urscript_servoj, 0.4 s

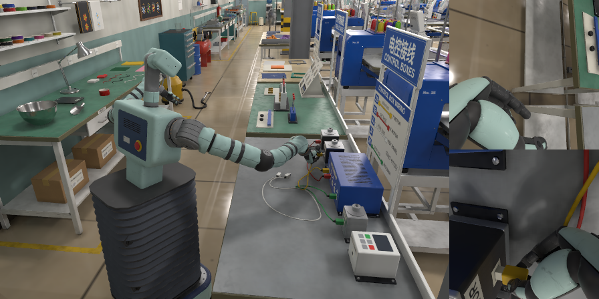R joints 53 52 -34 61 -141 45 12, 738 -421 51, 100 -7 -6, -5 9 -99, 3, tips 12 29 104, 13 52 105, 6 38 53. L joints 18 66 23 98 -114 100 -116, 498 400 225, 27 -93 -25, -51 -36 78, 16, tips 13 -19 104, 13 -60 105, 5 -37 62. Torso joints 197. Base. Camera -672 -1217 815, 62 66 -42, 72 -70 -3
servoj([0.9215, 0.9039, -0.5928, 1.0681, -2.4688, 0.7774, 0.2045]) # right
rq_move(245) # right
set_thumb([0.012, 0.029, 0.104]) # right
set_index([0.013, 0.052, 0.105]) # right
set_middle([0.006, 0.038, 0.053]) # right
servoj([0.3212, 1.1514, 0.4093, 1.7144, -1.9916, 1.7471, -2.0252]) # left
rq_move(203) # left
set_thumb([0.013, -0.019, 0.104]) # left
set_index([0.013, -0.060, 0.105]) # left
set_middle([0.005, -0.037, 0.062]) # left
set_torso([0.197])
set_base([0.000, 0.000, 0.0000])

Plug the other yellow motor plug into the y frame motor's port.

servoj([0.9351, 0.8966, -0.5930, 1.0328, -2.4449, 0.7672, 0.1757]) # right
rq_move(255) # right
set_thumb([0.016, 0.054, 0.093]) # right
set_index([0.018, 0.026, 0.093]) # right
set_middle([0.006, 0.038, 0.054]) # right
servoj([0.3229, 1.1513, 0.4074, 1.7134, -1.9921, 1.7467, -2.0251]) # left
set_thumb([0.013, -0.019, 0.105]) # left
